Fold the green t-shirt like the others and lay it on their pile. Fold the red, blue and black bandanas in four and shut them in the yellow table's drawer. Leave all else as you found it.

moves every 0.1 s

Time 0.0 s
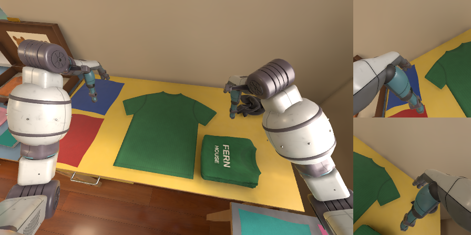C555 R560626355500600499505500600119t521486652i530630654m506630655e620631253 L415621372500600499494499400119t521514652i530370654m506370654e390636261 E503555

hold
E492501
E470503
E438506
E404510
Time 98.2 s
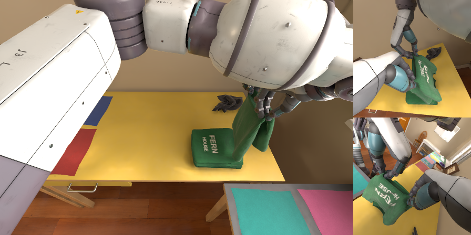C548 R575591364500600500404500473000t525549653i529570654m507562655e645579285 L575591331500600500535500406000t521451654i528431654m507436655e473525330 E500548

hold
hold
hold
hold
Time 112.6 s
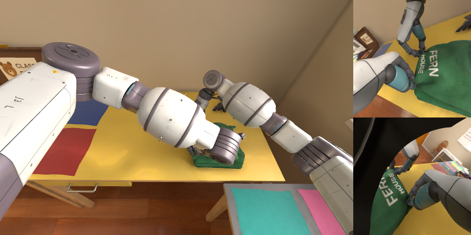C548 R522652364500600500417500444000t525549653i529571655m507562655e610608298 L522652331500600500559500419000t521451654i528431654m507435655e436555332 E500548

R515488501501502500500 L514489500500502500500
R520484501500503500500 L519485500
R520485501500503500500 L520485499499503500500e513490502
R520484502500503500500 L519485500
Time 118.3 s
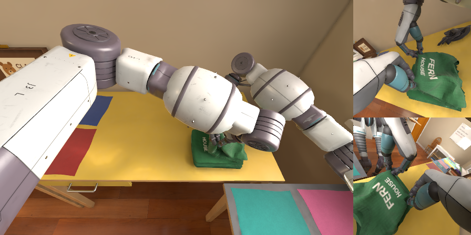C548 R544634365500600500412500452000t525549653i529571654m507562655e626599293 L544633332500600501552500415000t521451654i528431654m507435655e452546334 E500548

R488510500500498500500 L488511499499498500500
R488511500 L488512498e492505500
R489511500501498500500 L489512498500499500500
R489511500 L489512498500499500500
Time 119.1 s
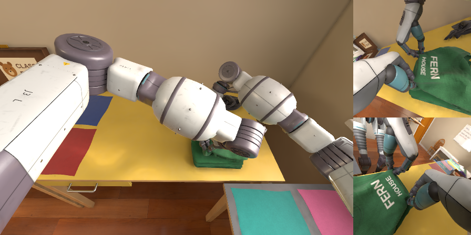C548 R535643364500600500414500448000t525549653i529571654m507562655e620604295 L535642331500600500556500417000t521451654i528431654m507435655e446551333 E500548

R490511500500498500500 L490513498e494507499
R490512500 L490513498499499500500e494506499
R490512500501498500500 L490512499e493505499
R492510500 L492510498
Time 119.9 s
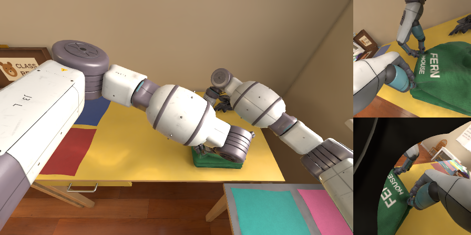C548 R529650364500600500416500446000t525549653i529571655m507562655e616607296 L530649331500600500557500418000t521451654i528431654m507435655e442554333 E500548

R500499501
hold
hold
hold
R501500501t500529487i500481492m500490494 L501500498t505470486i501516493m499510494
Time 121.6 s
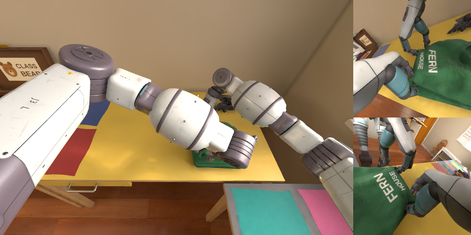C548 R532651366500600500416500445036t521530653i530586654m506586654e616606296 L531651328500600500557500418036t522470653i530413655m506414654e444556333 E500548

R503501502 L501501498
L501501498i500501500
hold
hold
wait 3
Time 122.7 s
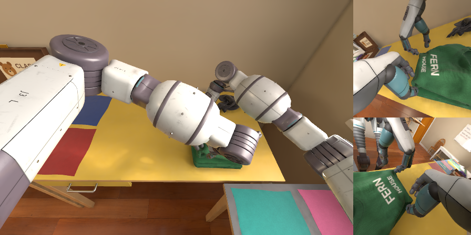C548 R532641367500600500414501449036t521530653i530586654m506586654e617604297 L531641327501600501555500417035t522470653i530415654m506414654e443551333 E500548

R501478502500515500500 L487477500500510500500e477477500
R504490505499518500500 L485490502500512500500i500499500e476482499
R507493510499518501500 L483493504500513500500i500499501
R510495512500518501500 L481495504499513500500
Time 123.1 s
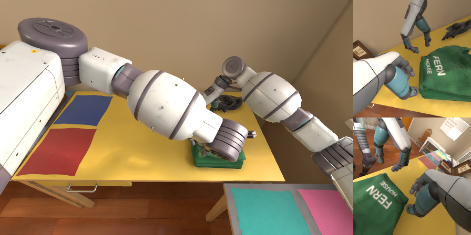C548 R534636369500600500404500471036t521530653i530586654m506586654e621603294 L524637328500600500540500408036t522470653i530414655m506414654e434543333 E500548

R513496513500518500500e514496491 L478495504500513500500
R515496515501518500500 L475495504500513500500
R518496518501518500500 L473496504500513500500e462485490
R520498521500519500500 L471497505500513500500e458484488
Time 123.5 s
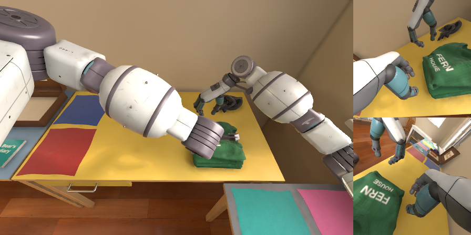C548 R541635376500600500400500496036t521530653i530586654m506586654e626601291 L514635330500600500522500403036t522470653i530414655m506414654e419538330 E500548

R523497524500519500500 L468498506500513500500e455484485
R526499526500518500500 L465499506500513500500e450486482
R528498528501518500500 L463498506500513499500e448488477
R530498530501518500500 L461498506500513499500e445488473
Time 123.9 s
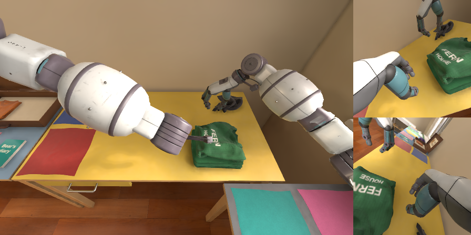C548 R551634387500600499402500522036t521530653i530586654m506586654e629600289 L500634332500600500504500400036t522470653i530414655m506414654e400532323 E500548

R533498532501518500500 L459498507500513500500e443489469
R535499534501518500500 L456499508500512500500e444488465
R535500534501517500500 L457500508500512500500e445492462
R528501527501513499500 L465500506500509499500e454502465
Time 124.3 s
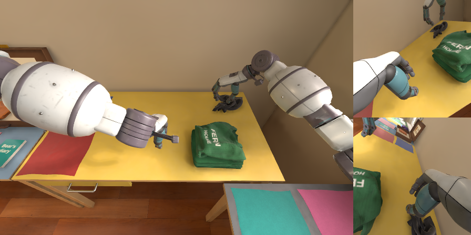C548 R565634400499600499411500545036t521530653i530586654m506586654e631597290 L483634335500600500486500401036t522470653i530414655m506414654e378527309 E500548

R519500518501509499500 L477500504500506500500e464514473
R509499509 L489499502
hold
hold
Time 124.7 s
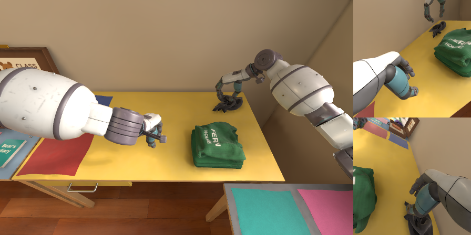C548 R568634404500600500413500550036t521530653i530586654m506586654e631596291 L479634336500600500483500401036t522470653i530414655m506414654e369531302 E500548

R501500500500500500500
hold
hold
hold
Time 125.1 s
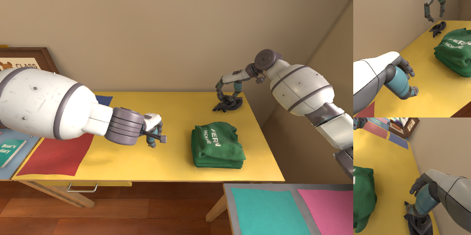C548 R568634404500600500413500550036t521530653i530586654m506586654e631596291 L479634336500600500483500401036t522470653i530414655m506414654e369531302 E500548

L501500501499501500500e498503499
L503500501499502500500e498506499
L504501502499502501500e500509501
L504500502500503501500e499509500
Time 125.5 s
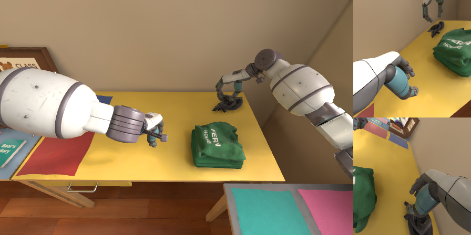C548 R568633404500600500413500550036t521530653i530586654m506586654e631596290 L480634336499600499481499402036t522470653i530414655m506414654e368532302 E500548

L505501503499504501500e499511500
L506500503499504501500e499513500
L507500503499504502500e499516501
L507500504499505502500e499519500
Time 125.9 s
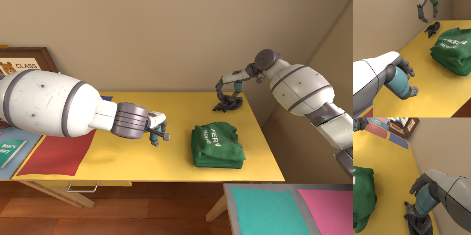C548 R568634404500600500413500550036t521530653i530586654m506586654e631596290 L482634337497600498475497403036t522470653i530414655m506414654e368537302 E500548

L507500505498506502500e498521499
L506499505498506502500e497522498
L506499505498507502500e497523497
L506499506498507501500e497525496
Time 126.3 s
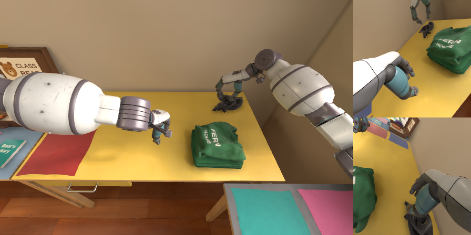C548 R568634404500600500413500550036t521530653i530586654m506586654e631596290 L485634339493600495466493406036t522470653i530414655m506414654e368546302 E500548

L505499507498507501500e497526495
L504499506498508502500e497528495
L502498508498508502500e497527494
L500498508497508501500e497528492
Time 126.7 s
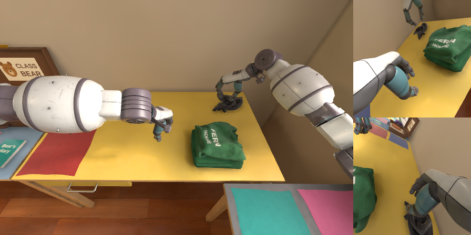C548 R568634404500600500413500550036t521530653i530586654m506586654e631596290 L486633342490599493457489411036t522470653i530414655m506414654e367557300 E500548

L498498509497509501500e496529490
L496498509497509501500e496530489
L494499509498509501500e496530488
L491499509498509500500e495530486
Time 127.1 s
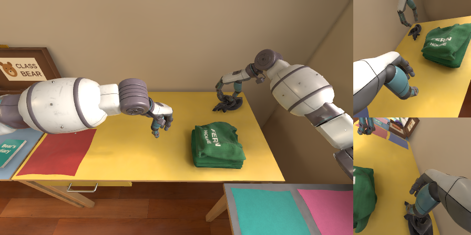C548 R568634404500600500413500550036t521530653i530586654m506586654e631596290 L484632346488599490446485417036t522470653i530414655m506414654e366568296 E500548

L488499509497510500500e495530484
L485499510497510500500e495529483
L483499510498509499500e496527483
R500501500 L481501509498509499500e495527481
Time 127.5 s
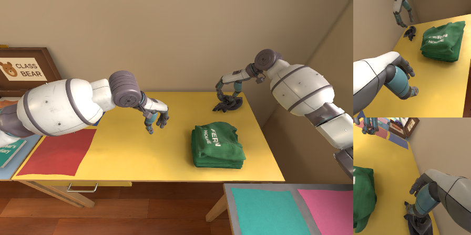C548 R568634404500600500413500550036t521530653i530586654m506586654e631596290 L478632349487598488435483426036t522470653i530414655m506414654e364580289 E500548

L478502509498509499500e495527480
L476501509498510498500e495525479
L473503507499510498500e495524478
L471502507499509498500e495522478
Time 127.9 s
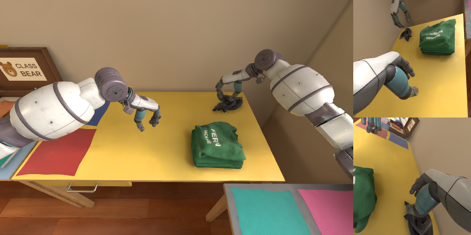C548 R568634404500600500413500550036t521530653i530586654m506586654e631596290 L468632352488599488425483436036t522470653i530414655m506414654e362590281 E500548

L470503506500508498500e495521477
L469505505500508498500e496520477
L468505504500508497500e495518477
L467504504500508497500e495516478
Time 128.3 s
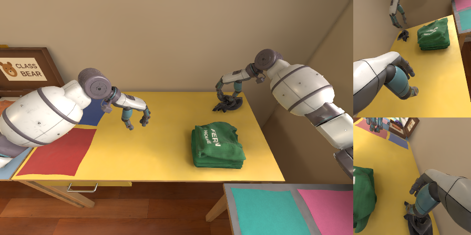C548 R568633404500600500413500550036t521530653i530586654m506586654e631596290 L456634354491599488418486445036t522470653i530414655m506414654e359598271 E500548

L467505503501508497500e496515478
L467504502502507498500e496513478
L467505500502507498500e496511479
L468505499502506498500e496510480
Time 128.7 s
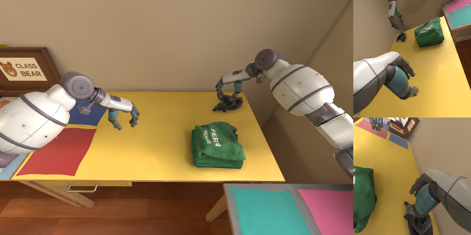C548 R568634404500600500413500550036t521530653i530586654m506586654e631596291 L442636355494600492412491454036t522470653i530414655m506414654e358603262 E500548

L470504499502506498500e496509481
L471504499502505498500e497508482
L473504499502505498500e497507483
L475503498502504498500e497505485
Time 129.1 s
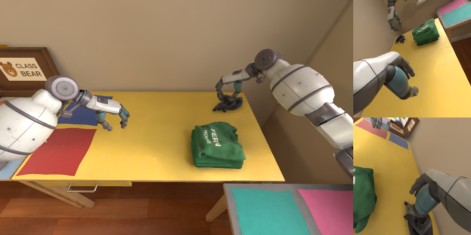C548 R568634404500600500413500550036t521530653i530586654m506586654e631596290 L431637355498600496408496460036t522470653i530414655m506414654e356607254 E500548

L477503498502504499500e497504486
L479503497502503499500e498504488
L482502498502503499500e498503489
L485502498e498502491
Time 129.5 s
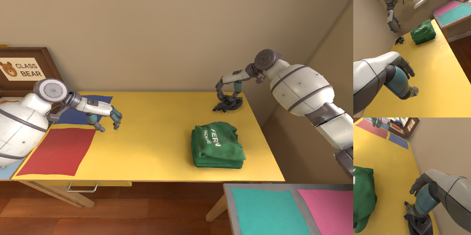C548 R568634404500600500413500550036t521530653i530586654m506586654e631596291 L423638354500600499407499464036t522470653i530414655m506414654e355609249 E500548

L488501499501502500500e498501493
L491501499501501500500e499501495
L494501499501501500500e499501496
L497500499
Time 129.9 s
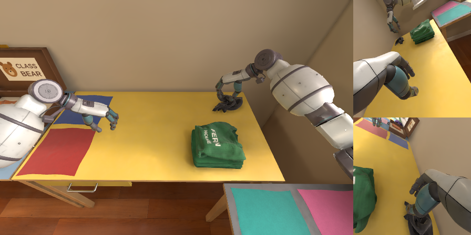C548 R568634404500600500413500550036t521530653i530586654m506586654e631596290 L419639353500600500406500465036t522470653i530414655m506414654e355609246 E500548

hold
hold
hold
R501500489500497501500t500498500i500502500m500502500
R501501477500494501500m500503500
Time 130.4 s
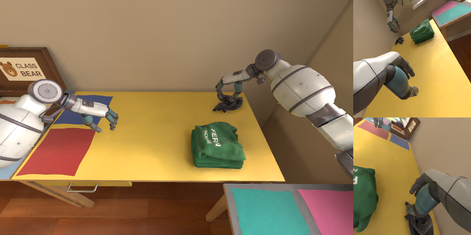C548 R569634401500600500412500547038t521529653i530587654m506587654e631596290 L419639353500600500406500465036t522470653i530414655m506414654e355609246 E500548

R502501470501493502500
R502501470501493502500
R502501471500492502500 L500500500
R501502472500492502500
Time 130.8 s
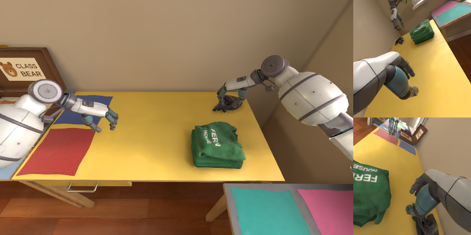C548 R569634389497600501407497538040t521528653i530588654m506589654e637598282 L419639353500600500406500465036t522470653i530414655m506414654e354609246 E500548

R501503472500492502500
R502503471500492502500
R502503471500492502500
R501504472500492502500
